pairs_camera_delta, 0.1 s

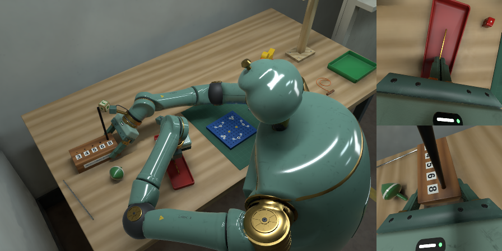R -292 78 1227, -66 73 18, -52 -62 59, 80. L -55 109 1193, -6 48 88, 94 -27 21, 2. Base. Camera 967, -2 -68 -73

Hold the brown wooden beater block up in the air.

R: position x=+0 y=-12 z=-12 rotation rx=-0.2 ry=-0.1 rz=-0.3 grip=-10 | L: position x=-1 y=-20 z=-23 rotation rx=+0.0 ry=+0.0 rz=+0.1 grip=-2 | base forward=+0 left=+0 turn_left=+0.0
